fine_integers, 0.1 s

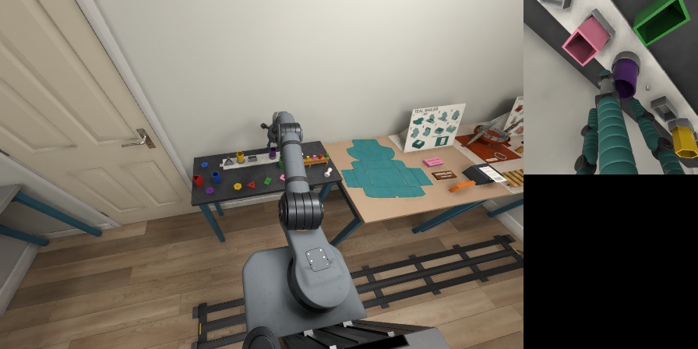R 835 -51 104, 39 1 -92, -92 -2 -39, 59. Base. Head -9 52. Camera 15 156 883, 61 -10 -79, -16 -99 0
83463,-5088,10356,-20256,19750,-3981,5864,0,0,0,-1632,9092

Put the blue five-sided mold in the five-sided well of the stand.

83247,-4546,13956,-20493,19464,-3923,5868,-1,-8,1,-1638,9088
